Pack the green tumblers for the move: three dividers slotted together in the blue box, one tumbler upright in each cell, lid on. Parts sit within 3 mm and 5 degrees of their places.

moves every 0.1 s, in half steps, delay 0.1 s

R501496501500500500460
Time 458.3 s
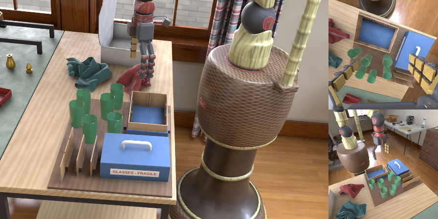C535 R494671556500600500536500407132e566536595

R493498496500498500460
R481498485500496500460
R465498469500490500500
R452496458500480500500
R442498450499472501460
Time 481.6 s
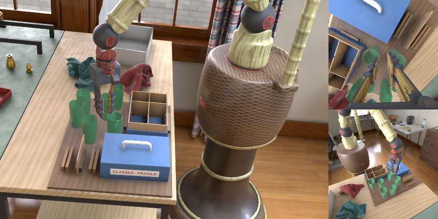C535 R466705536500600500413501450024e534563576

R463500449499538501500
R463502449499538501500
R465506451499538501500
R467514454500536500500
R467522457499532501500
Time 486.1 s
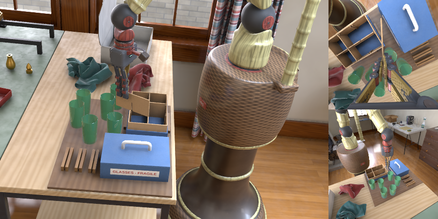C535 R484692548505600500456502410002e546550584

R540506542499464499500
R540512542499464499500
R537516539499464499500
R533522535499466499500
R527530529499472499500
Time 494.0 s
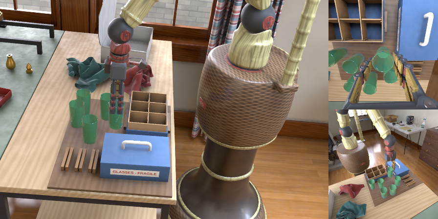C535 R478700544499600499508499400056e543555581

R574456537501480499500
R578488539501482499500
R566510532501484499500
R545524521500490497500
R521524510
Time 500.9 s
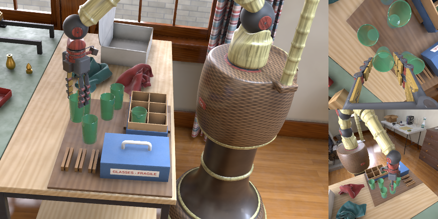C535 R439707558499600500580500440056e519574586

R549410511500496500500
R572426518501494499500
R589446521501494499500
R598468523500494497500
R603480524500494497500
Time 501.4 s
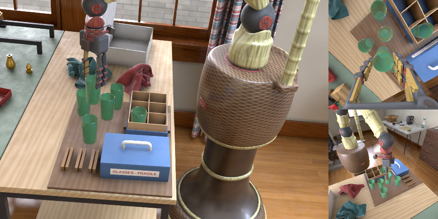C535 R456689562499600499583501444056e534557590

R603490524500494497500
R604496525501494499500
R604500525501494499500
R603504524
R591514521500496497500
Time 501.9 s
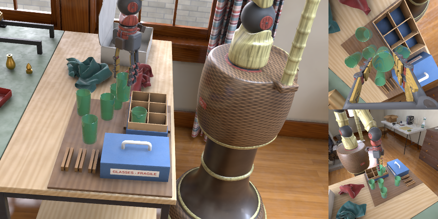C535 R483688568499600500586501448056e552545595

R572524518500496497500
R545528513
R521526508
R508514503
hold
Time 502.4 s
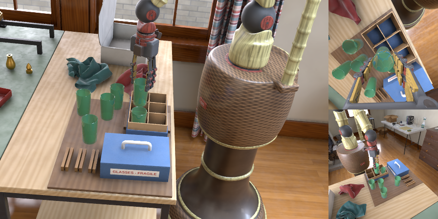C535 R497695571500600500587500450056e558543596

hold
hold
R501516504499498501500
R498540504
R500558503
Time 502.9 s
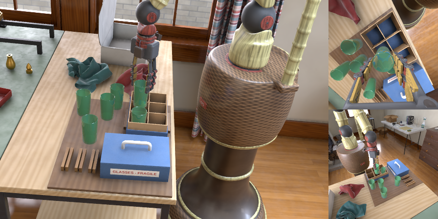C535 R497697572500600500587500451056e557544596

R500564503
R503560503
R503546503
R503530503
R501518501500500500515
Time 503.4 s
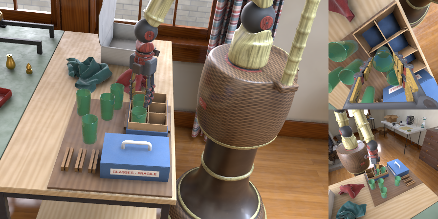C535 R497713572500600500587500451056e547553592

R501508501
hold
hold
hold
hold
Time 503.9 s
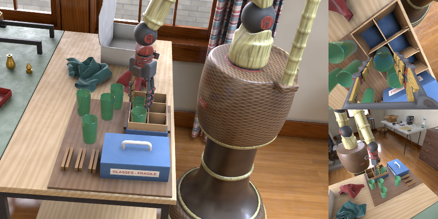C535 R497715571500600500587500451065e545555591

hold
hold
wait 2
R501480504
R501462504
R497438503
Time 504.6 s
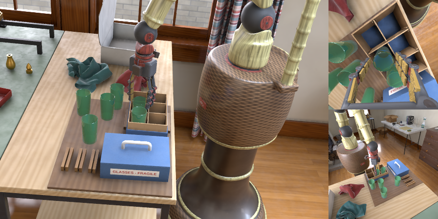C535 R497713572500600500587500451071e546554592

R487428504
R450438506
R418462509500500500500
R398486511
R396500513
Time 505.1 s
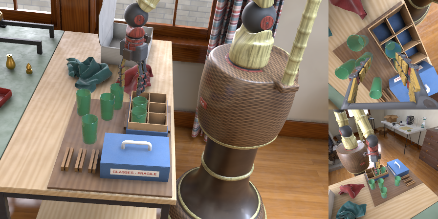C535 R484699573500600500587500451071e549549595

R415514512
R435522510
R462528506
R482526504
R497516503
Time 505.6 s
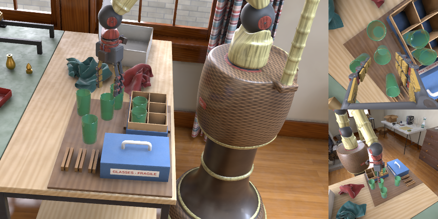C535 R466705574501600500587499451071e535558595

R501502501
hold
hold
hold
hold
R500498500
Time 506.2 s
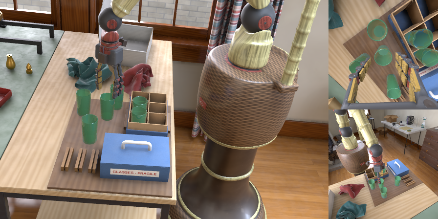C535 R465707574500600500587500451071e533559595

hold
hold
hold
R501508501
R501522501
R501532501
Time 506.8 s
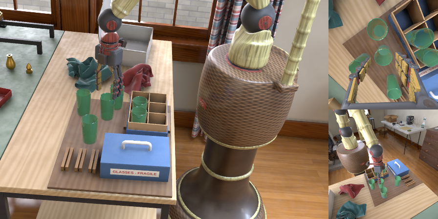C535 R465708574500600500587500451071e533560594

R501532501500500500482
R503526503
R503518503
R501506501
hold
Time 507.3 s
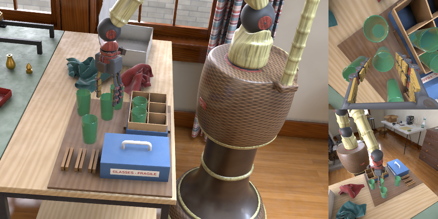C535 R465716574500600500587500451071e529564593

hold
hold
hold
hold
hold
R501480501
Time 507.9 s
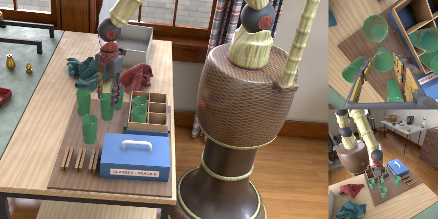C535 R465716574500600500587500451056e529565593

R501460501
R501434501
R506416503
R515402507
R531402515
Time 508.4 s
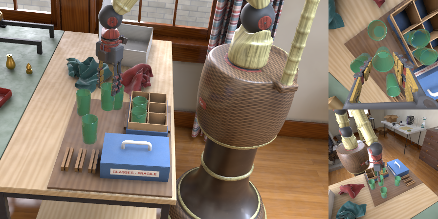C535 R466704574500600500587500451056e535557595

R556422527
R580448538
R594476544
R595496545
R585514541
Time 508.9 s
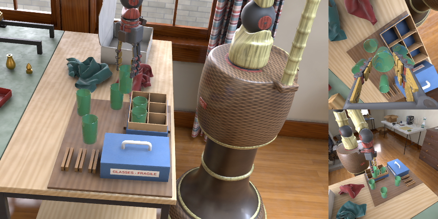C535 R482687582499600500587500451056e554543601

R570524533
R543530520
R521528510
R507514504
R503502503
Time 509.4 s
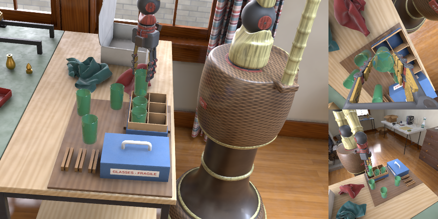C535 R497695589500600500587500451056e559542604

hold
hold
hold
R501518501
R501540501
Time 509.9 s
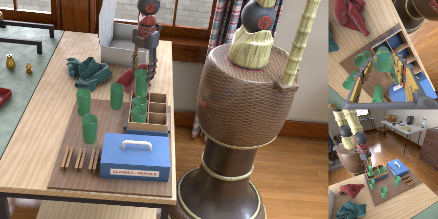C535 R497695589500600500587500451056e559542604

R503558503
R501562501
R504560502
R501548501
R501530501
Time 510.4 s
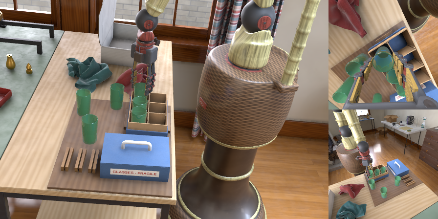C535 R497711589500600500587500451056e548550602

R503518503500500503515
R501506501
R504500502
hold
hold
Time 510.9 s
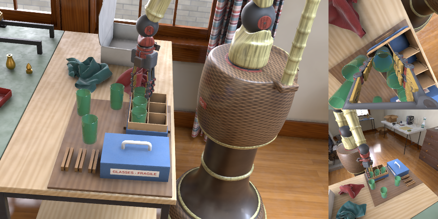C535 R497715589499600500587501451060e545553601

hold
R501498501
hold
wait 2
R501482501
R501466501
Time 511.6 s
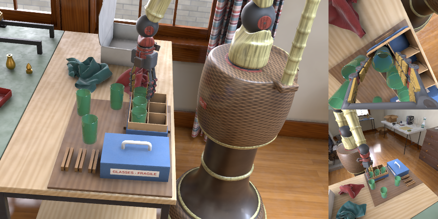C535 R497715589499600500587501451071e545553601

R501446501500502500500
R494436503
R469438508499510499500
R439452514499520499500
R417476518500524500500
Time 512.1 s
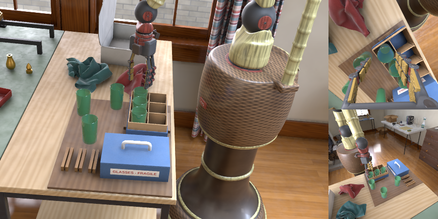C535 R493701590499600499584500446071e552547603

R413498519501524499500
R427516516500522500500
R446524513500518500500
R471528508500512503500
R490524504500506503500
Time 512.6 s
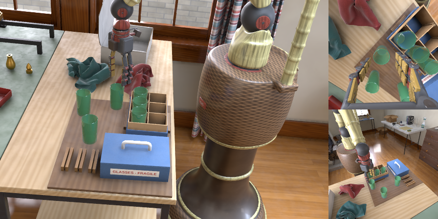C535 R474703593501600500573499432071e540553605

R501512501
hold
hold
R503498500
R503500500
